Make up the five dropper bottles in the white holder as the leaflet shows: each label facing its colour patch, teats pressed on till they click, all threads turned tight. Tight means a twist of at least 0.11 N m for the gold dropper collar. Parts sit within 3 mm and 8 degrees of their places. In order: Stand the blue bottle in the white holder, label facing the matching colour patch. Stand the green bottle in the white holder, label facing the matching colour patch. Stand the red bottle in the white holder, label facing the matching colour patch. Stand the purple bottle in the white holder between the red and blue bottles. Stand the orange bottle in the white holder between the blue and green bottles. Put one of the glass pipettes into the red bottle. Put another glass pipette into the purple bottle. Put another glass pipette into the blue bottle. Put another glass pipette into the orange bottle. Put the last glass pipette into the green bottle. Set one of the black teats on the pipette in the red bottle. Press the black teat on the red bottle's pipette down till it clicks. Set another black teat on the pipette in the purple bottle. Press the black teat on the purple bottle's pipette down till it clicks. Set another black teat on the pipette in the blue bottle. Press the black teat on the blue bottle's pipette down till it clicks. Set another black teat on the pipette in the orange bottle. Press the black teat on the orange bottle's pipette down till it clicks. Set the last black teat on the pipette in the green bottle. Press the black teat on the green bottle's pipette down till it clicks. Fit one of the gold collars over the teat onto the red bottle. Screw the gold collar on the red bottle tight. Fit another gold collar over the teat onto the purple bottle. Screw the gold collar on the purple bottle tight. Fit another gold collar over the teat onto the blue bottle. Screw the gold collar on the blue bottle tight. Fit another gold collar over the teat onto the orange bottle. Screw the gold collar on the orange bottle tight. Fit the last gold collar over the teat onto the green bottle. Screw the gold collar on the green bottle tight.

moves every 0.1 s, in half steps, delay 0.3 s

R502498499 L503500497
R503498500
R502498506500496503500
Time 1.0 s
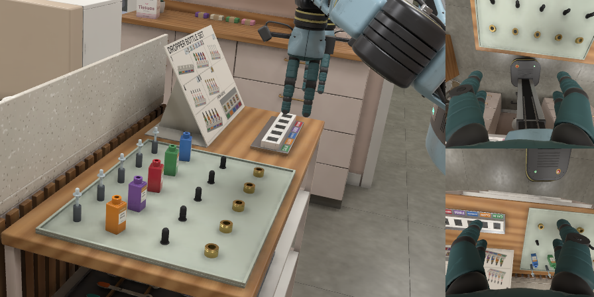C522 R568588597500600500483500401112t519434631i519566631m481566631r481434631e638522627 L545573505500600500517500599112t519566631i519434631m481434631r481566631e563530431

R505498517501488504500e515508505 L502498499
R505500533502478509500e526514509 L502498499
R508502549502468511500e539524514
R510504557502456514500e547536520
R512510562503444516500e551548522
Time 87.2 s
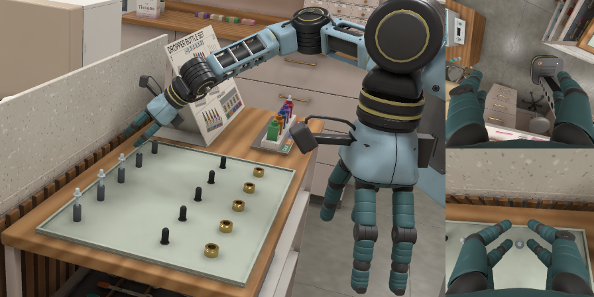C522 R461626573437577513521500598023t519480631i519520631m481520631r481480631e561556593 L546573377500600500493500600112t519566631i519434631m481434631r481566631e611551356

Rm500494500r500506500
Rm500494500r500506500
Rm500494499r500505499
hold
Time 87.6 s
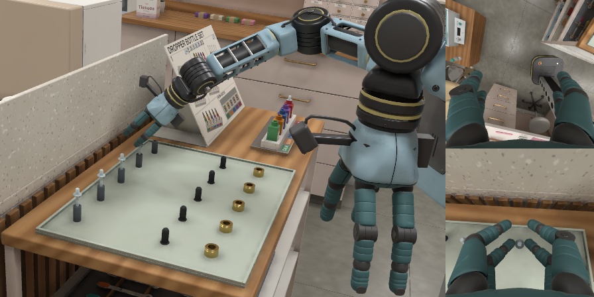C522 R461626573437577513521500598023t519480631i519520631m481515632r481485632e561556593 L546573377500600500493500600112t519566631i519434631m481434631r481566631e611551356

Rm500495499r500506499
Rm500493498r500508498
Rm500492497r500509497
Rm500491496r500510496
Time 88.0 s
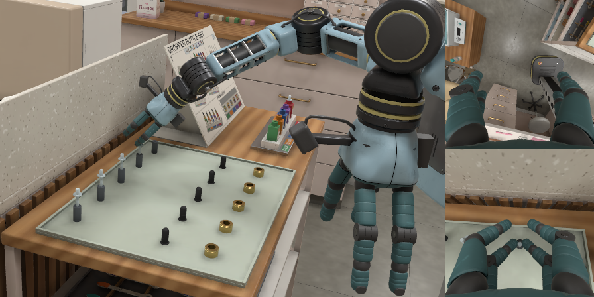C522 R461626573437577513521500598023t519480631i519520631m481510632r481489632e561556593 L546573377500600500493500600112t519566631i519434631m481434631r481566631e611551356

Rm500490496
hold
R503484500
R501460502
R501450502
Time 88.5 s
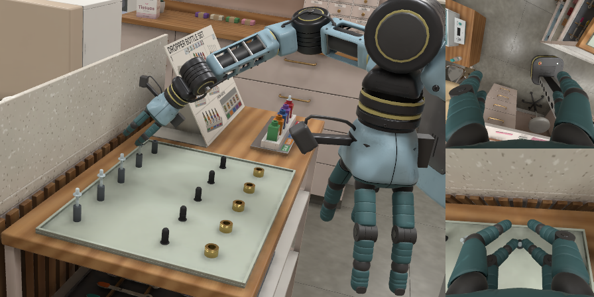C522 R461626573437577513521500598023t519480631i519520631m481510632r481490632e561556593 L546573377500600500493500600112t519566631i519434631m481434631r481566631e611551356

R501460502
hold
hold
hold
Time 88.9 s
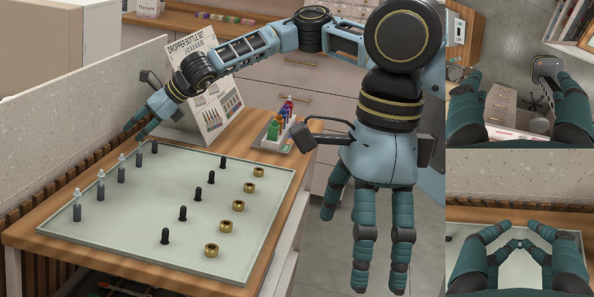C522 R461621573437576513520500598023t519480631i519520631m481510632r481490632e563554594 L546573377500600500493500600112t519566631i519434631m481434631r481566631e611551356

hold
R511464506
R526432514500502500500
R557426535500504500500
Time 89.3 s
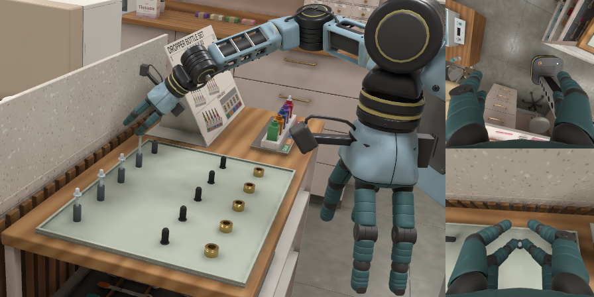C522 R461619573437577513520500598023t519480631i519520631m481510632r481490632e563554594 L546573377500600500493500600112t519566631i519434631m481434631r481566631e611551356

R588442555500508500500
R612460570500508500500
R621468577500510500500
R625472579499510498500
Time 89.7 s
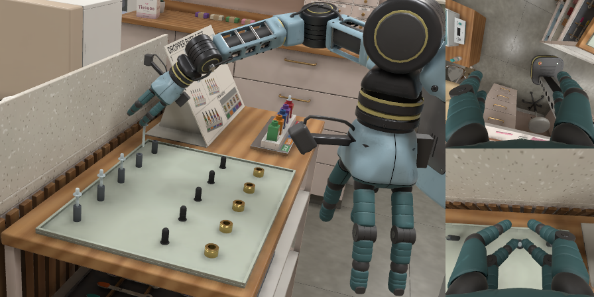C522 R466610576437576514522500598023t519480631i519520631m481510632r481490632e571553600 L546573377500600500493500600112t519566631i519434631m481434631r481566631e611551356

R625474579499510498500
R625476579500510497500e632566520
R625476579502510499500
R621478583502510499500
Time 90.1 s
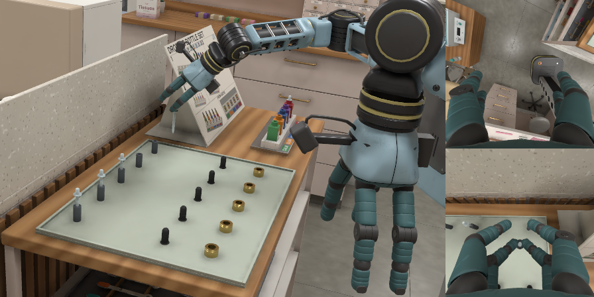C522 R485605588437576517527501596023t519480631i519520631m481510632r481490632e593559609 L546573378500600500493500600112t519566631i519434631m481434631r481566631e611551356

R617482589500510500500
R613486598500512497500
R606490606500512497500e598552470
R602492613500512497500e587546466
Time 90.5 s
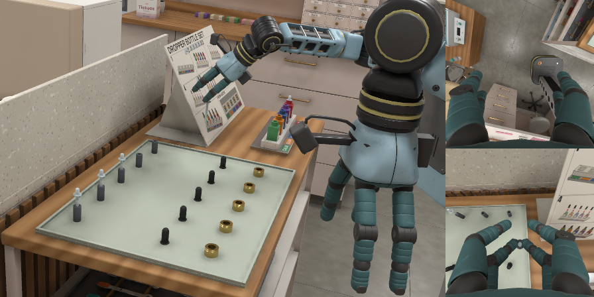C522 R504601601438576520532500595023t519480631i519520631m481510632r481490632e614571609 L546573377500600500493500600112t519566631i519434631m481434631r481566631e611551356

R597496617502510499500e577542464
R594498620500510500500e566530466
R593498621500510500500e553524469
R593498621502512499500e543518473
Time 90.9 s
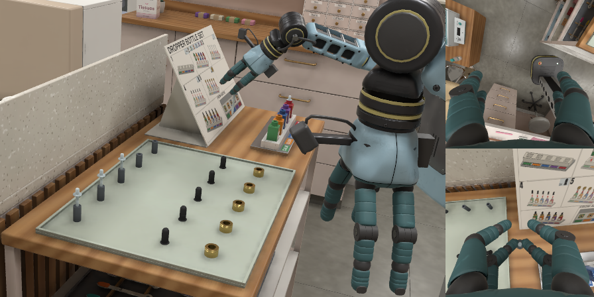C522 R519599616440576523536500593023t519480631i519520631m481510632r481490632e626577606 L546573377500600500493500600112t519566631i519434631m481434631r481566631e611551356

R593498621502512499500e534514478
R591498619502512499500e527510482
R591498619502512499500e519504489
R591498619500510500500e512502492
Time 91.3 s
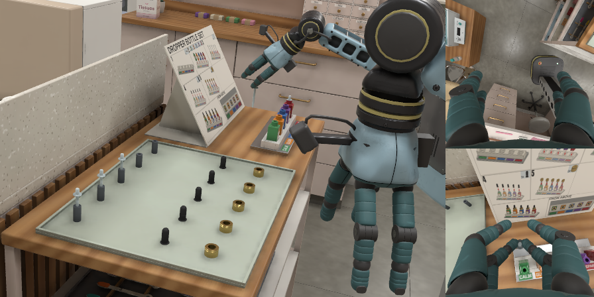C522 R535599637441576527542501591023t519480631i519520631m481510632r481490632e637582599 L546573378500600500493500600112t519566631i519434631m481434631r481566631e611551356

R590502618500510500500e506498498
R581516605500510500500e502500499
R568530587502510499500e500506497
R544528557e500506497
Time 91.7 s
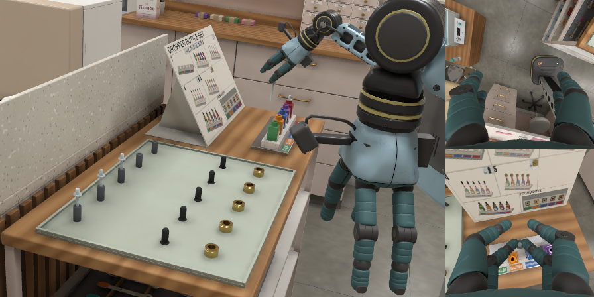C522 R550599657443577530547501588023t519480631i519520631m481510632r481490632e639583598 L546573378500600500493500600112t519566631i519434631m481434631r481566631e611551356

Re502502499
R509506511
hold
hold
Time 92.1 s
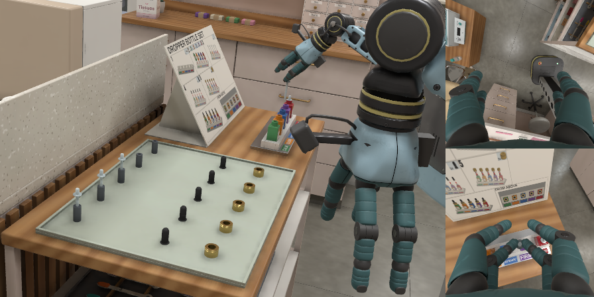C522 R559602669444577532550501586023t519480631i519520631m481510632r481490632e639584598 L546573378500600500493500600112t519566631i519434631m481434631r481566631e611551356

hold
hold
hold
R500498497
hold
